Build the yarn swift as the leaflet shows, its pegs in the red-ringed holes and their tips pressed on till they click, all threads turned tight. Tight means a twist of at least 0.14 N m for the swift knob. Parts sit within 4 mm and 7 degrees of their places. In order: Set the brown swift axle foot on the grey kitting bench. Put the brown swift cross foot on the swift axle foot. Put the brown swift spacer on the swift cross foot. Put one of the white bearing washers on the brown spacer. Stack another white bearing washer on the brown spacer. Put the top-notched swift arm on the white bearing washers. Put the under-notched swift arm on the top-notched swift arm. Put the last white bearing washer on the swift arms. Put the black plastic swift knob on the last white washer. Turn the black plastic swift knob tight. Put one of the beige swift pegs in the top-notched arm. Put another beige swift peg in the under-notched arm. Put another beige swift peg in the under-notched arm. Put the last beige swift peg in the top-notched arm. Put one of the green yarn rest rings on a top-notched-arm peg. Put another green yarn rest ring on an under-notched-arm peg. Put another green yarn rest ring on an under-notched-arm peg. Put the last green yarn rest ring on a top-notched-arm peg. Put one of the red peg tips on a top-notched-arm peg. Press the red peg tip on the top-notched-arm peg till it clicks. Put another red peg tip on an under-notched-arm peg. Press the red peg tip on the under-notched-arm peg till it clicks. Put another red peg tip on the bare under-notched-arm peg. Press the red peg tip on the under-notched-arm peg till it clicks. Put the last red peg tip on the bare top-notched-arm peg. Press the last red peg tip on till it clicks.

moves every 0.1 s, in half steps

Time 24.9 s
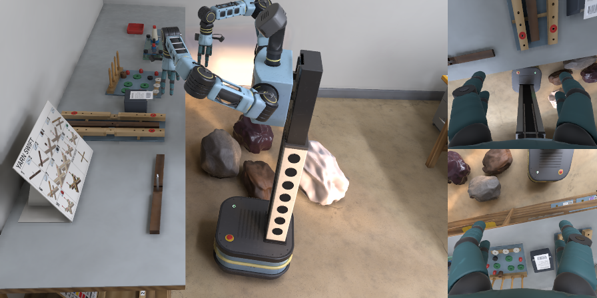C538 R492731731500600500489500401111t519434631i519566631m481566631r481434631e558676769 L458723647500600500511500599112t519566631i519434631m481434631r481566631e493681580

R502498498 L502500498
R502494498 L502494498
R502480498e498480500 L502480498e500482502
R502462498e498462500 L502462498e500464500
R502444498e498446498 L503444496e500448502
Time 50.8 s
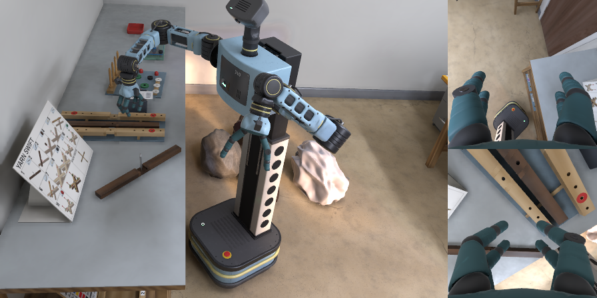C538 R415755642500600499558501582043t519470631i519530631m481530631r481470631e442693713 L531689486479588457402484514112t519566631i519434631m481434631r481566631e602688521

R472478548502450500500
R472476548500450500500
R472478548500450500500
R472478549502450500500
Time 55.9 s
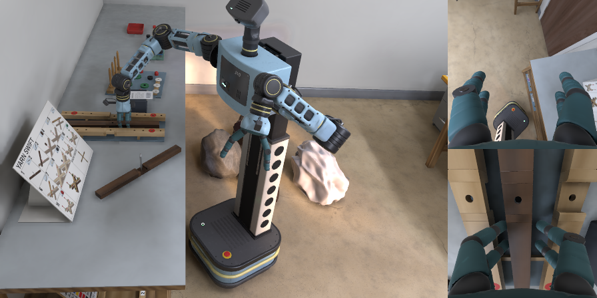C538 R402789663500600500490500599042t519470631i519528631m481529631r481471631e444700717 L531689486479588457402484514112t519566631i519434631m481434631r481566631e602688521

Ri500495500
Ri500495500m500495500r500499500
Ri500495500m500495500
Ri500495500m500495500
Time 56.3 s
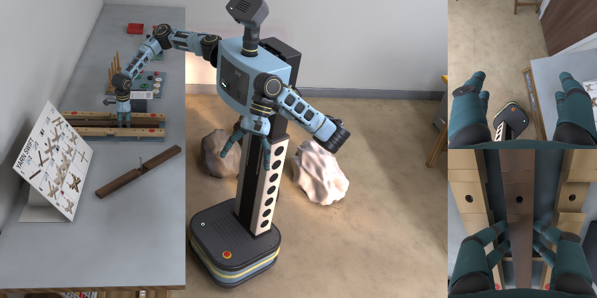C538 R402789663500600500490500599036t519470631i519523631m481524631r481472631e444700717 L531689486479588457402484514112t519566631i519434631m481434631r481566631e602688521

Ri500495500m500495500
Ri500495500m500495500
Rt500507498i500490497m500490497r500512497
Rt500523493i500469485m500469485r500535486
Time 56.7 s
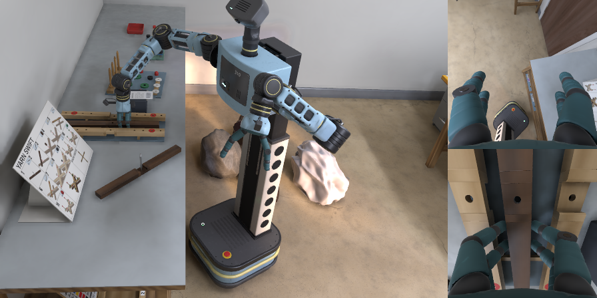C538 R402789663500600500490500599032t519471631i519519631m481520631r481472631e444700717 L531689486479588457402484514112t519566631i519434631m481434631r481566631e602688521

Rt500535484i500455467m500455468r500551469
Rt500537481i500452460m500452461r500553463
Rt500536482m500452461
Ri500452460
Rr500551464
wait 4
R502496502
hold
hold
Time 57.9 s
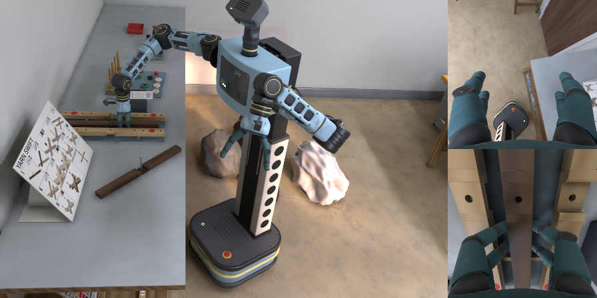C538 R402789663500600500490500599028t519474630i519519631m481519631r481474631e444700717 L531689486479588457402484514112t519566631i519434631m481434631r481566631e602688521

hold
R502486500
R502472500
R502450500
R505430495500502500500
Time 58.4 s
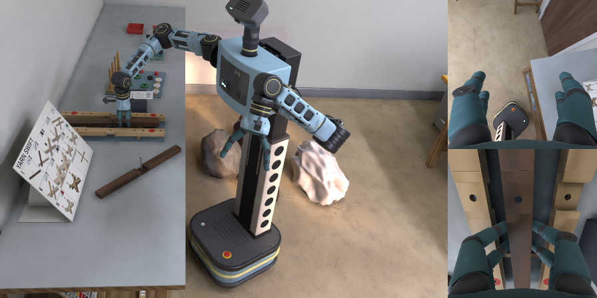C538 R402786663500600500490500599028t519474630i519519631m481519631r481474631e445699718 L531689486479588457402484514112t519566631i519434631m481434631r481566631e602688521

R517416477500508502500
R534414454500514500500
R552428425500522500500
R566448403500530500500e473488462
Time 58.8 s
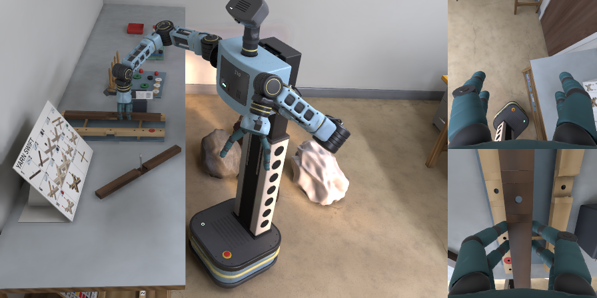C538 R406773657500600500497500600028t519474630i519519631m481519631r481474631e445696719 L531689486479588457402484514112t519566631i519434631m481434631r481566631e602688521

R576462387500534500500
R578470383500536500500
R581472381500536500500
R583472382500536500500
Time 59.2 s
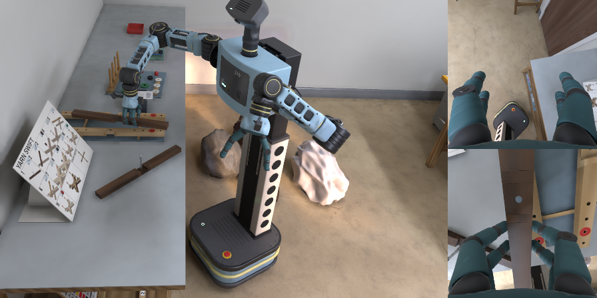C538 R418767637500600500517499599028t519474630i519519631m481519631r481474631e439695709 L531689486479588457402484514112t519566631i519434631m481434631r481566631e601688521

R583472382500536500500
R581472381500536502500
R581472381500536502500
R581472381498536500500e481492382
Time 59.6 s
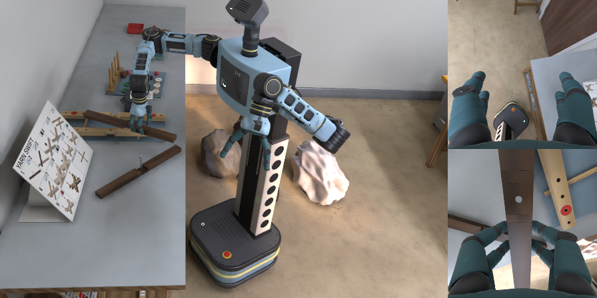C538 R431763617500600501537499593028t519474630i519519631m481519631r481474631e434695692 L531689486479588457402484514112t519566631i519434631m481434631r481566631e601688521

R583472382498536500500e489492380
R580472383498536500500
R580474385500536500500
R574484392498534502500
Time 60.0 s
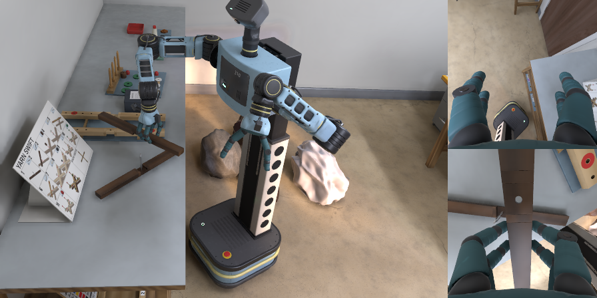C538 R444759597501600501555499583028t519474630i519519631m481519631r481474631e433694672 L531689485479588457402484514112t519566631i519434631m481434631r481566631e601688521

R557506419498524502500
R536528450498516502500
R518528479
R507518495
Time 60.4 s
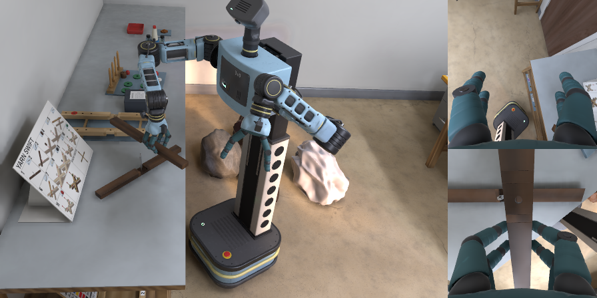C538 R452761586500600500565500576028t519474630i519519631m481519631r481474631e435696660 L531689485479588457402484514112t519566631i519434631m481434631r481566631e601688521

hold
R500500502500500500500t500535484i500452459m500452460
R500498502
hold
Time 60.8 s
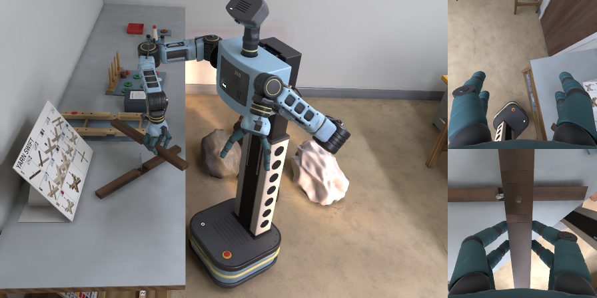C538 R452762585501600500565500576028t519474630i519519631m481519631r481474631e435697660 L531689486479588457402484514112t519566631i519434631m481434631r481566631e602688521

hold
hold
hold
R499498506
hold
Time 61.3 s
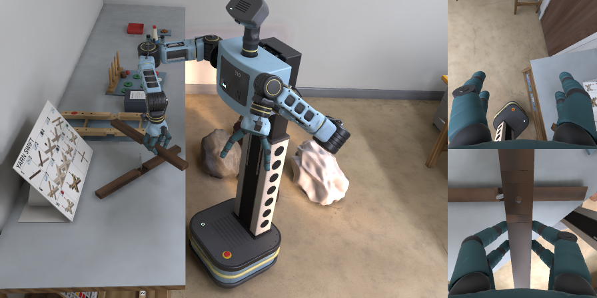C538 R452762586501600500565500576028t519474630i519519631m481519631r481474631e435697660 L531689485479588457402484514112t519566631i519434631m481434631r481566631e602688521

hold
hold
R487504485
R474510468500502502500
R465514458
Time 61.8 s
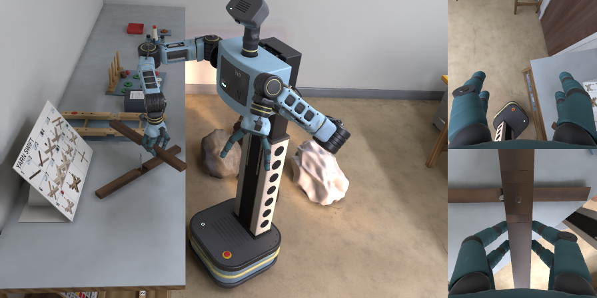C538 R450763584501600500565500576028t519474630i519519631m481519631r481474631e435698658 L531689486479588457402484514112t519566631i519434631m481434631r481566631e602688521

R467514461
R479516473
R488518487
R496520497
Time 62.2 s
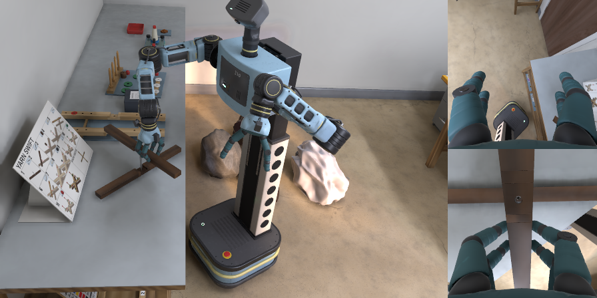C538 R446767578501600500565500576028t519474630i519519631m481519631r481474631e437699654 L531689485479588457402484514112t519566631i519434631m481434631r481566631e602688521

R500520502
R500520502
R502520502
R502520502
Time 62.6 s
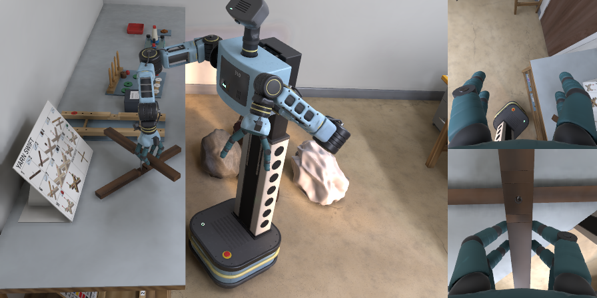C538 R445770578500600500566500576028t519474630i519519631m481519631r481474631e438701653 L531689485479588457402484514112t519566631i519434631m481434631r481566631e602688521

R501520504
R501522504
R501526504
R502538502
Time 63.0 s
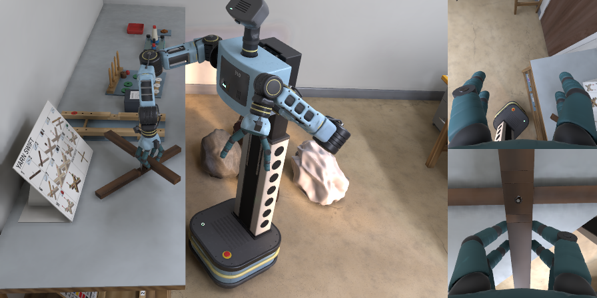C538 R445774578500600500565500576028t519474630i519519631m481519631r481474631e438703653 L531689485479588457402484514112t519566631i519434631m481434631r481566631e602688521

R500550502
R502562502
R499564504
R501560504
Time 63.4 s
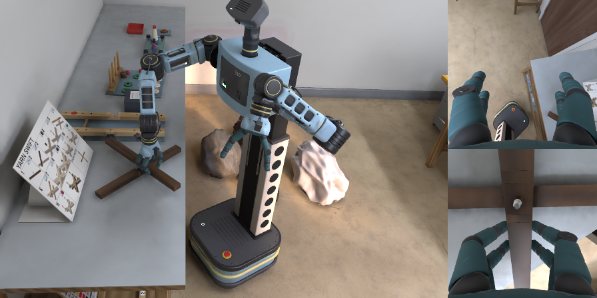C538 R445784578500600500565500576028t519474630i519519631m481519631r481474631e440708651 L531689485479588457402484514112t519566631i519434631m481434631r481566631e602688521

R502550502
R501540504
R501530504500500502500
R501518504
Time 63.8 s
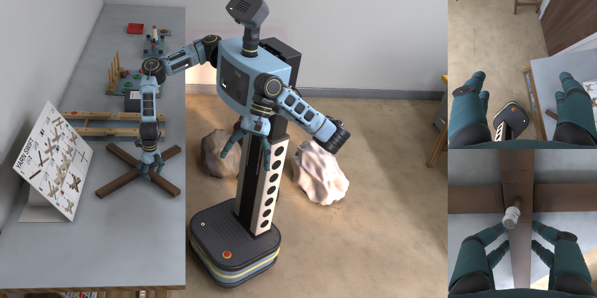C538 R445792578500600500565500576028t519474630i519519631m481519631r481474631e441711650 L531689485479588457402484514112t519566631i519434631m481434631r481566631e602688521

R500508502
hold
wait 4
R502498500
hold
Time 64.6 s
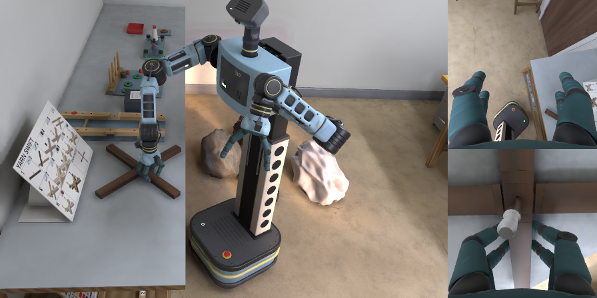C538 R445793578500600500566500576028t519474630i519519631m481519631r481474631e442712650 L531689485479588457402484514112t519566631i519434631m481434631r481566631e601688521

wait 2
Rt500527490i500459472m500459473r500543476
Rt500510498i500484494m500484494r500516495
Rt500499500i500501500m500501500r500499500
Rt500497500i500503500m500503500r500497500
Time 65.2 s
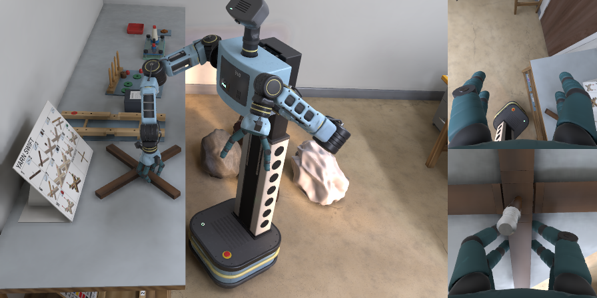C538 R446793578500600500566500576032t519472630i519520631m481521631r481472631e442712650 L531689485479588457402484514112t519566631i519434631m481434631r481566631e601688521

Rt500496500i500505500m500505500r500495500
Rt500493500i500514500m500513500r500493500
Rt500493501
Rt500498501i500509500m500508500r500498500
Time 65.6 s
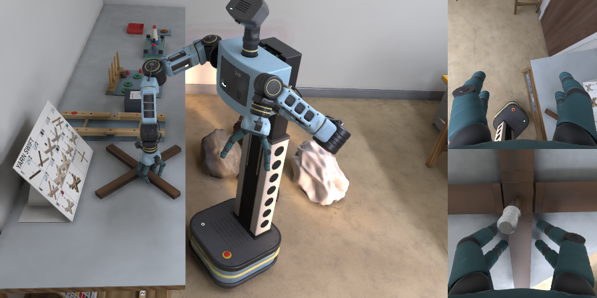C538 R446793577500600500566500576050t519465631i519532631m481531631r481466631e442712650 L531689485479588457402484514112t519566631i519434631m481434631r481566631e601688521

R499500504i500503500
hold
hold
hold
R502468502
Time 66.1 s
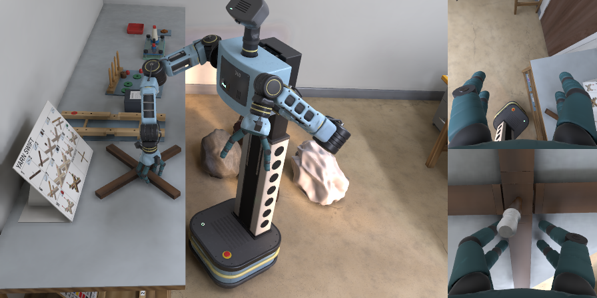C538 R445793578500600500566500576050t519467631i519533631m481533631r481467631e442712650 L531689485479588457402484514112t519566631i519434631m481434631r481566631e601688521

R502434502
R501398504
R500376510
R495366526500498500500
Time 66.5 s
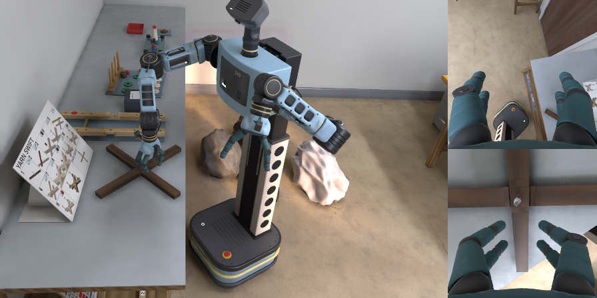C538 R445777578499600499566501576050t519467631i519533631m481533631r481467631e439706652 L531689485479588457402484514112t519566631i519434631m481434631r481566631e601688521

R489366545502494502500e473426542
R482380570503492507500t500509499i500486498m500486498r500514498e472434568
R475398595504488509500t500503500i500497500m500497500r500503500e473440582
R469424616504486509500t500514497i500479495m500479495r500521495
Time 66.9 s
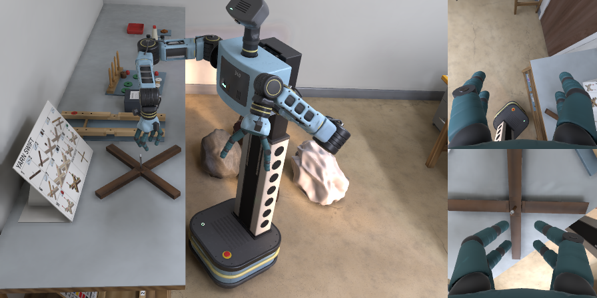C538 R442758589495600500562503579038t519472631i519526631m481526630r481473630e434695663 L531689485479588457402484514112t519566631i519434631m481434631r481566631e601688521

R464450629506484511500t500498501i500504501m500504501r500496501
R463470637506484511500t500497501i500505501
R462484641506482513500r500490502
R461490643507482514500
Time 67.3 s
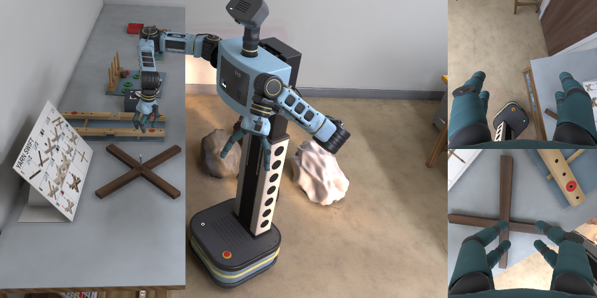C538 R436752611488599501553506584042t519470631i519529631m481529631r481471631e432690684 L531689486479588457402484514112t519566631i519434631m481434631r481566631e601688521

R461494645507482514500
R461494645508482512500
R461494645506484511500
R461494643506484513500
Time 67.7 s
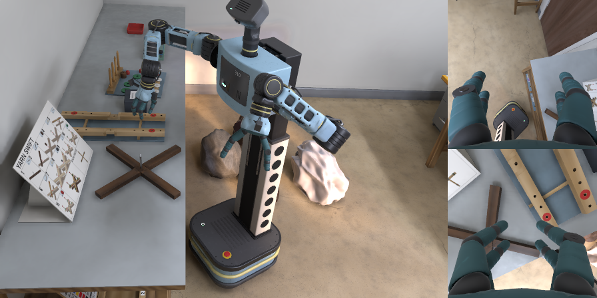C538 R429751635480598502544507589043t519470631i519530631m481530631r481470631e439691707 L531689486479588457402484514112t519566631i519434631m481434631r481566631e601688521

R461494643506484513500
R461494643507482514500
R461494645507482514500
R463494646507482514500
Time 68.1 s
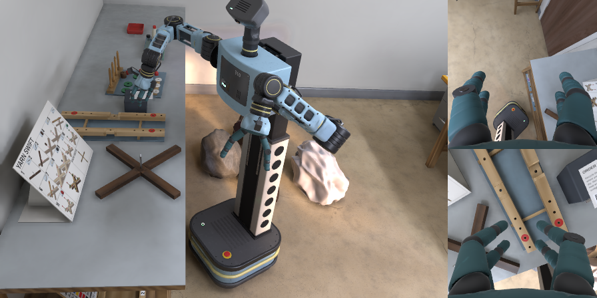C538 R422750658473596502534508594043t519470631i519530631m481530631r481470631e454693729 L531689486479588457402484514112t519566631i519434631m481434631r481566631e601688521

R463494644505482515500
R463494644505484515500e634516574
R461494643505484515500e633520559
R464494642506484513500
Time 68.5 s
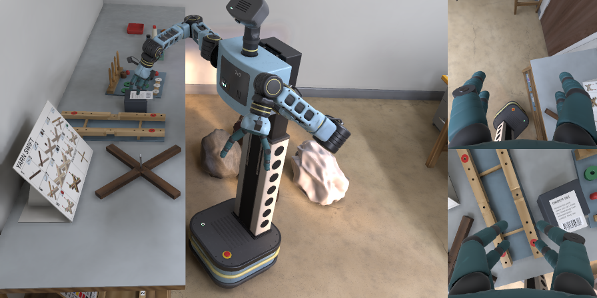C538 R415749682465594501524508597043t519470631i519530631m481530631r481470631e476695743 L531689486479588457402484514112t519566631i519434631m481434631r481566631e601688521

R464496642506482513500
R464494642507482514500e606512521
R461494643507484516500
R461494643505484515500
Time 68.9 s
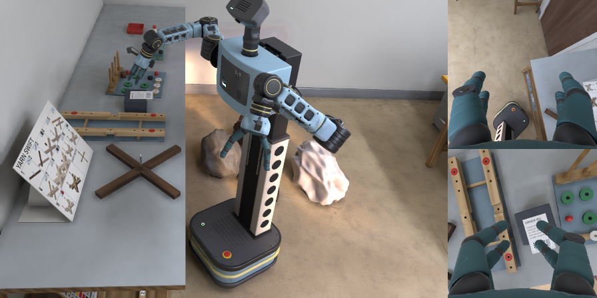C538 R409748705458591500514507599044t519470631i519530631m481530631r481470631e494697747 L531689486479588457402484514112t519566631i519434631m481434631r481566631e601688521

R462494641505484515500e563508502
R462492641505482515500e549512500
R462492641505482515500e533514498
R462492641505482515500e521512498
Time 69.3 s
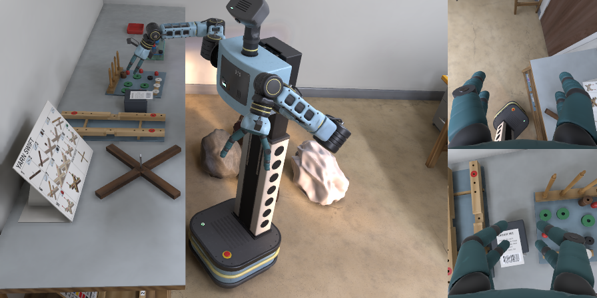C538 R402747728451587497503505600044t519470631i519530631m481530631r481470631e503699747 L531689486479588457402484514112t519566631i519434631m481434631r481566631e601688521

R462494641505484515500e504512499
R462494641505484515500e494514499
R462494641505484515500e476516499
R461496637505484515500e466520497
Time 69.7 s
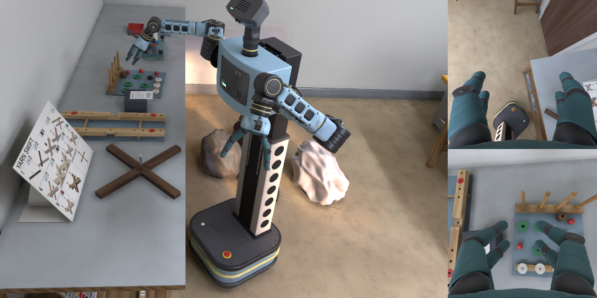C538 R396746749445584494494504600044t519470631i519530631m481530631r481470631e503701747 L531689486479588457402484514112t519566631i519434631m481434631r481566631e601688521

R465504628506484513500e456522495
R473522595506488511500
R482536560
R491532527
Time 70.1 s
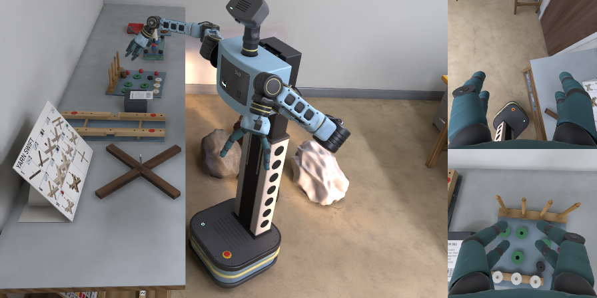C538 R391750767441580491486501599044t519470631i519530631m481530631r481470631e496704746 L531689486479588457402484514112t519566631i519434631m481434631r481566631e601688521

hold
hold
hold
hold
R502500500
